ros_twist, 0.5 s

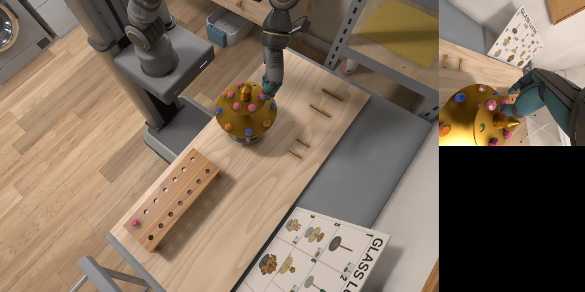R 519 11 244, -20 -17 -96, 67 -74 -1, 17, tips 14 19 104, 13 59 106, 6 38 54. Base. Camera 705 -328 804, -30 24 -92, 77 63 -8

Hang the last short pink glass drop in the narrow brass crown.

twist: {linear: {x: 0.001, y: -0.276, z: -0.034}, angular: {x: -0.17, y: 0.23, z: 0.03}}
gripper: {position: 0.020}
thumb: {thumb_x: 0.000, thumb_y: 0.000, thumb_z: 0.000}
index: {index_x: 0.000, index_y: 0.000, index_z: 0.000}
middle: {middle_x: 0.000, middle_y: -0.001, middle_z: 0.010}
cmd_vel: {linear: {x: 0.000, y: 0.000}, angular: {z: 0.000}}
